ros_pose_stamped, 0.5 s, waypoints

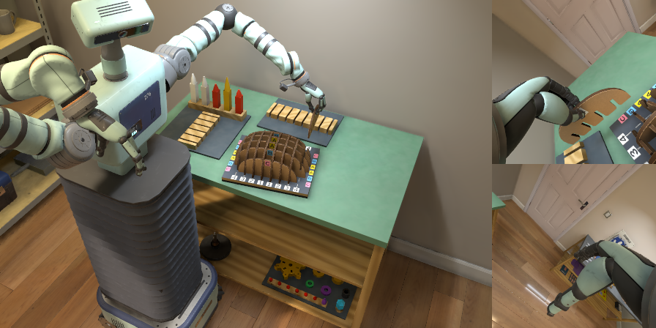R 336 -352 600, 0 0 -100, 100 0 0, 81, tips 13 -10 103, 18 89 104, 3 90 105. L 456 508 212, 9 1 -100, -99 -13 -9, 1, tips 13 -35 104, 18 -48 105, 4 -48 105. Base. Camera 858 -839 1190, -34 66 -67, 89 45 0
right_pose: {position: {x: 0.3362, y: -0.3519, z: 0.6005}, orientation: {x: -0.707, y: -0.707, z: 0.003, w: 0.000}}
right_gripper: {position: 0.0806}
right_thumb: {thumb_x: 0.0126, thumb_y: -0.0103, thumb_z: 0.1033}
right_index: {index_x: 0.0178, index_y: 0.0890, index_z: 0.1043}
right_middle: {middle_x: 0.0034, middle_y: 0.0896, middle_z: 0.1053}
left_pose: {position: {x: 0.4558, y: 0.5081, z: 0.2117}, orientation: {x: -0.750, y: 0.660, z: -0.030, w: 0.033}}
left_gripper: {position: 0.0007}
left_thumb: {thumb_x: 0.0132, thumb_y: -0.0346, thumb_z: 0.1042}
left_index: {index_x: 0.0183, index_y: -0.0475, index_z: 0.1046}
left_middle: {middle_x: 0.0044, middle_y: -0.0482, middle_z: 0.1053}
base: {forward: 0.0000, left: 0.0000, turn_left: 0.000}

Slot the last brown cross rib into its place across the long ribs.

right_pose: {position: {x: 0.3359, y: -0.3521, z: 0.6006}, orientation: {x: -0.707, y: -0.707, z: 0.002, w: 0.000}}
left_pose: {position: {x: 0.4656, y: 0.4094, z: 0.2215}, orientation: {x: -0.769, y: 0.638, z: -0.033, w: 0.025}}
left_gripper: {position: 0.0000}
left_thumb: {thumb_x: 0.0149, thumb_y: -0.0511, thumb_z: 0.0971}
left_index: {index_x: 0.0172, index_y: -0.0378, index_z: 0.1005}
left_middle: {middle_x: 0.0040, middle_y: -0.0422, middle_z: 0.1024}
base: {forward: -0.0001, left: -0.0001, turn_left: 0.000}
